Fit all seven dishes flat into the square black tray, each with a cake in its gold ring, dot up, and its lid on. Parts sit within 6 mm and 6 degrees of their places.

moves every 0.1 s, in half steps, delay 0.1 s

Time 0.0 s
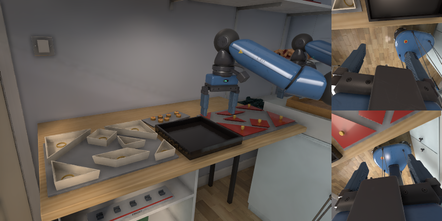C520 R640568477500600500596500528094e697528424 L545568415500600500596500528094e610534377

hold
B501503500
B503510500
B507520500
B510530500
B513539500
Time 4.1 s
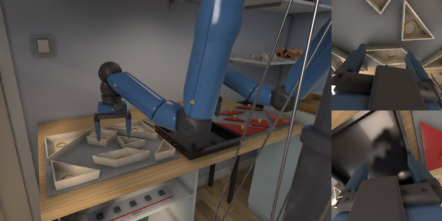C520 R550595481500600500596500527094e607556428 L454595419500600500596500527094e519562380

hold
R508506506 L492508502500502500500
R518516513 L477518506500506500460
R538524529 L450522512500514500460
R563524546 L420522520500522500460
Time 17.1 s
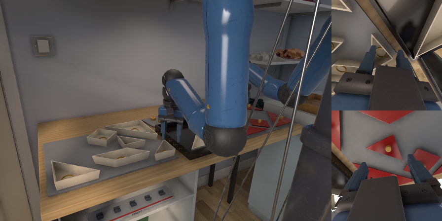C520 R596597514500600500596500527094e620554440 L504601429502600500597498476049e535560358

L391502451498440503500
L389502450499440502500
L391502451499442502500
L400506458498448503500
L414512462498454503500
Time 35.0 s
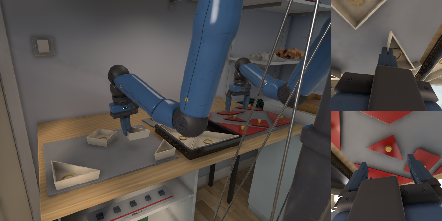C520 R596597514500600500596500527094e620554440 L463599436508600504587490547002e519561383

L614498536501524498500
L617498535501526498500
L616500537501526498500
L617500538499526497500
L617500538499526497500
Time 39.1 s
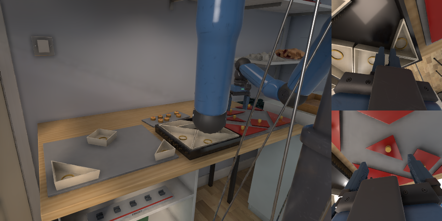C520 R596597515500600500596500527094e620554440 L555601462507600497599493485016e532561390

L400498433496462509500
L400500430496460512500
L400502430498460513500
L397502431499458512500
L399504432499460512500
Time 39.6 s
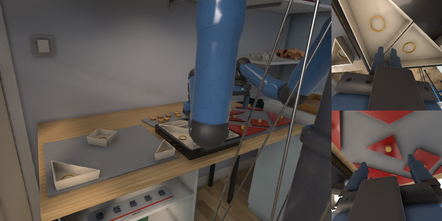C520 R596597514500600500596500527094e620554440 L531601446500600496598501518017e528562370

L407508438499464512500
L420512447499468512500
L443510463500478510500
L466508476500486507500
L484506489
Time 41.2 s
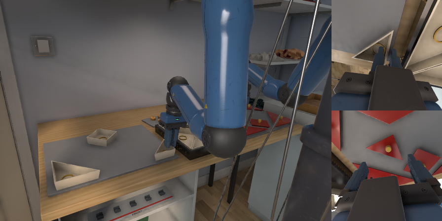C520 R596597514500600500596500527094e620554440 L506607429491599495586510550017e534560356

L500508500
L500504500500500500500
hold
hold
hold
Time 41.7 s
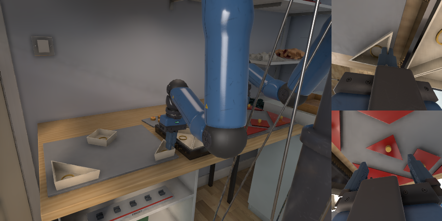C520 R596597514500600500596500527094e620554440 L506610429492600495586510550002e534560356

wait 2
L500486500
L500470500
L500458500
L502452501
L509462511500506500500
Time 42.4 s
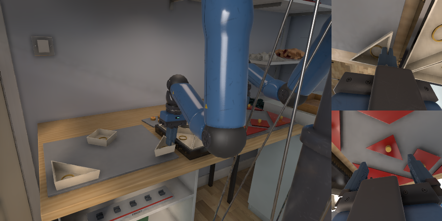C520 R596597514500600500596500527094e620554440 L506604429492600495586510550002e534560357

L517478524500512500500
L533488547500524500500
L550494569500536500500
L563496588498544499500
L571498598498548499500
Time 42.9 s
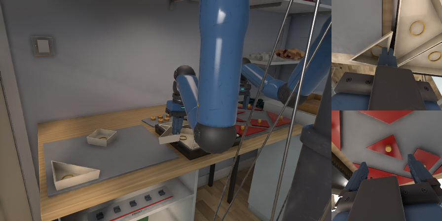C520 R596597514500600500596500527094e620554440 L513598439490599497593510534002e529562365

L574500600501550498500
L574502597501550498500
L566506590501546498500
L557508579501540498500
L540508555503528499500
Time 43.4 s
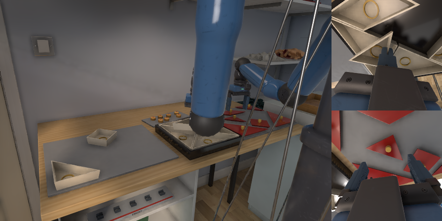C520 R596597514500600500596500527094e620554440 L532599465490599500599510489002e529561388

L523506533503518499500
L511504515
L502500504500502500500
hold
hold
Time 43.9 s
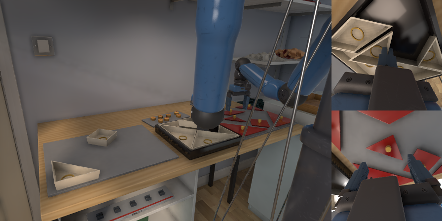C520 R596597514500600500596500527094e620554440 L539600474490599503596510474002e531560395

L500510500
L500522500
L498530499
L498530499
L500526500
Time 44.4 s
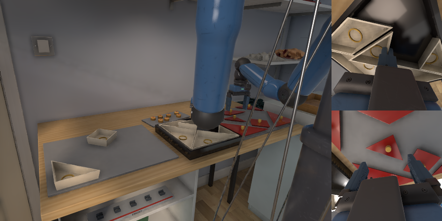C520 R596597514500600500596500527094e620554440 L538605474490599502596510474002e531560395

L501518498
L501512498
L500506500500500500512
hold
L500500500
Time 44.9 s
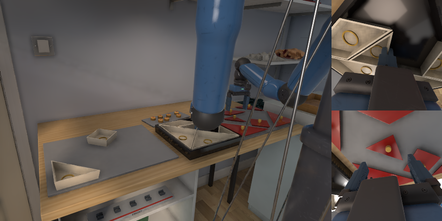C520 R596597514500600500596500527094e620554440 L538609474490599502596510474002e531560394

hold
hold
hold
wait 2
L500476500
L498454499500498500500
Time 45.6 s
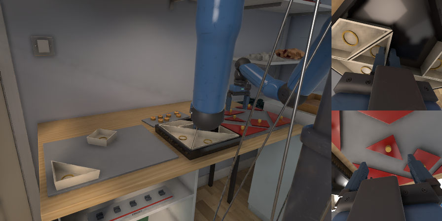C520 R596597514500600500596500527094e620554440 L538610474490599502596510474014e531560394

L488460496500494500500
L471478492500488500536
L444488486501476498500
L419494480502464497500
L399498474502456497500
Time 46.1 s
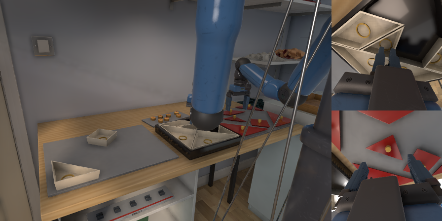C520 R596597514500600500596500527094e620554440 L532601472491600502598510485015e530560393

L388498471502452497500
L385500469502450497500
L384500471504450498500
L384500471504450498500
L384500471502448497500
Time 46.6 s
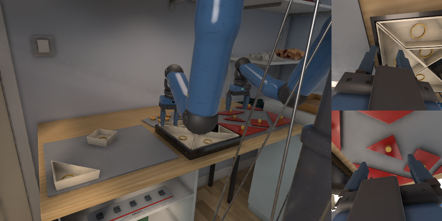C520 R596597514500600500596500527094e620554440 L502601465494600502595505529050e525561388

L383500472501448498500
L381500471501450498500
L382500469499450497500
L384500471499448497500
L383500472501448498500
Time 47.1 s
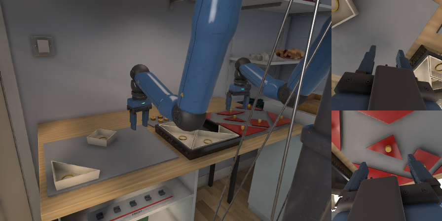C520 R596597514500600500596500527094e620554440 L473601457497600501574501567050e516560392

L383502472501450498500
L393508475498454499500
L408512478498460499500
L435512484500472500500
L462510491500484500500
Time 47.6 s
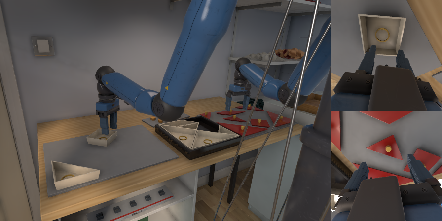C520 R596597514500600500596500527094e620554440 L440603449500600500533500595050e501555398

L483504496
L496500499499498502500
L499498502
hold
hold
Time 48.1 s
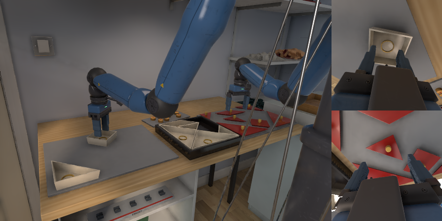C520 R596597514500600500596500527094e620554440 L435605448500600500525500597050e497554399

hold
L502508501
L501518503502500501500
L501526503
L500526500
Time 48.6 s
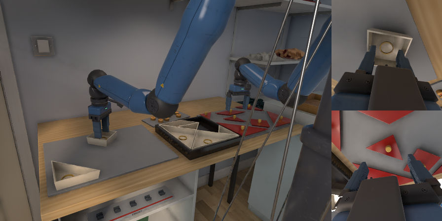C520 R596597514500600500596500527094e620554440 L435607448500600500525500597050e498554399

L500522500
L500518500500500500474
L500510500
L500504500
hold
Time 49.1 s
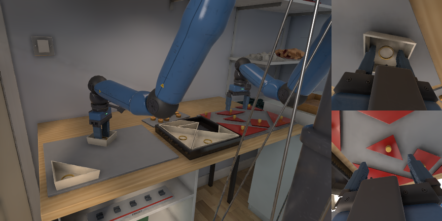C520 R596597514500600500596500527094e620554440 L435612448500600500525500597050e498554399

hold
hold
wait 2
L501478498
L503458499
L513452502500504500500
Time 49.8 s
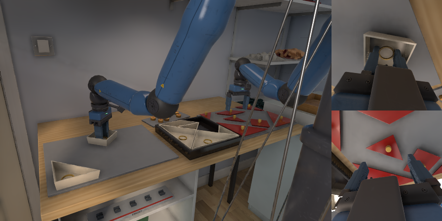C520 R596597514500600500596500527094e620554440 L435611448500600500525500597036e498554399

L528458505500512500500
L555470512500522500500
L581482517498530499500
L599490522498538499500
L611496523501544498500
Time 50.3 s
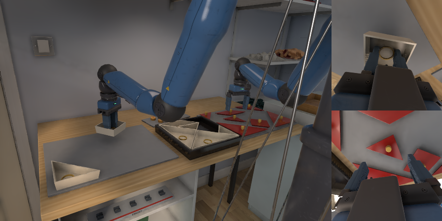C520 R596597514500600500596500527094e620554440 L444601450499600500537500593036e505556397

L617500525501546498500
L617500525500546500500
L617500525500544500500
L617500525499544497500
L618500526499546497500
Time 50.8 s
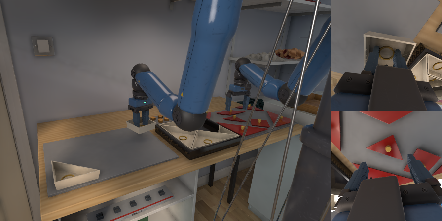C520 R596597514500600500596500527094e620554440 L475601457499600500572501570036e519560391

L618500526501546498500
L617500525501546498500
L617500525501546498500
L618500526500546500500
L618500526500546500500
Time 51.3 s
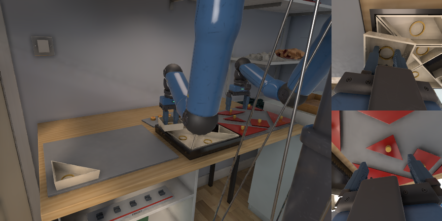C520 R596597514500600500596500527094e620554440 L510601464499600500596500529036e525561388

L618500526499544497500
L615502527499544497500
L605506524501540498500
L590508521501536498500
L566508514501526498500
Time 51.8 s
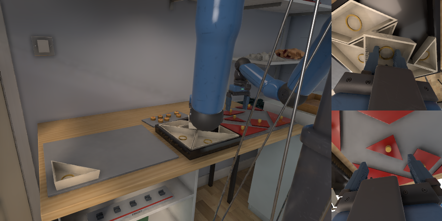C520 R596597514500600500596500527094e620554440 L541601471499600500599501488036e531560393

L540506509501514498500
L518504505500506500500
hold
hold
hold
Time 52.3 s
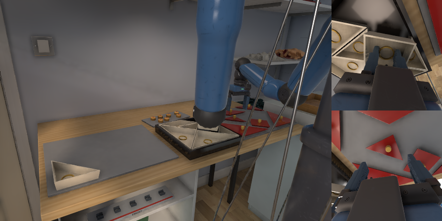C520 R596597514500600500596500527094e620554440 L551603473500600500597501475036e533560397

hold
L500508500501500498500
L500520500
L500528500
L500530500
L500524500
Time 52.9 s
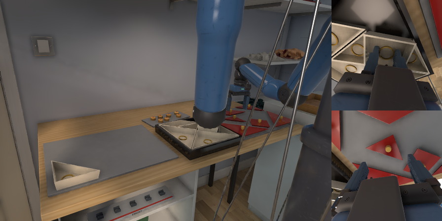C520 R596597514500600500596500527094e620554440 L551607473500600501597500475036e533560396

L501518498
L501510498
L500506500500500500510
L500502500500500500507
hold
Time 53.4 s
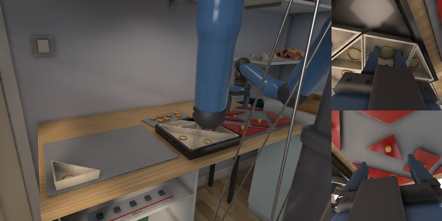C520 R596597514500600500596500527094e620554440 L551611473500600501597500475036e533560395

hold
hold
hold
hold
hold
L500488500
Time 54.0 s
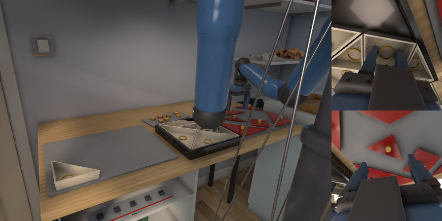C520 R596597514500600500596500527094e620554440 L551612473500600501597500475043e533560395

L500476500
L500466500
L498460499
L489468492500492500500
L475480480500482500500
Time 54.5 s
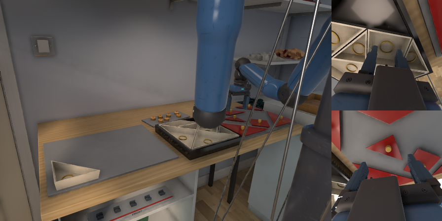C520 R596597514500600500596500527094e620554440 L551604473500600501597500475043e533560396

L450490463498464499500
L429494448498448499500
L411498436500436500500
L402498427500430500500
L399500425499426502500
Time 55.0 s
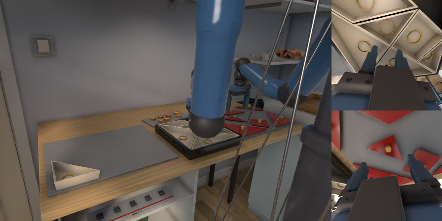C520 R596597514500600500596500528094e620554440 L533602460501600501598499520043e529562384

L399500428499426502500
L399500428497426501500
L399502428497426501500
L398502426499426502500
L398500426499426502500
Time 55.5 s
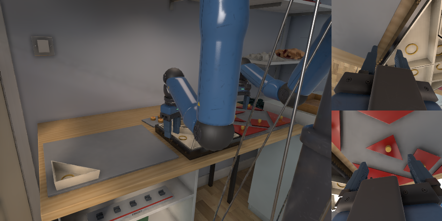C520 R596597514500600500596500527094e620554440 L505602440501600501561499579043e530562367

L398500426499426502500
L398500426499426502500
L395500427498426503500
L395500427498426503500
L397500428497426501500
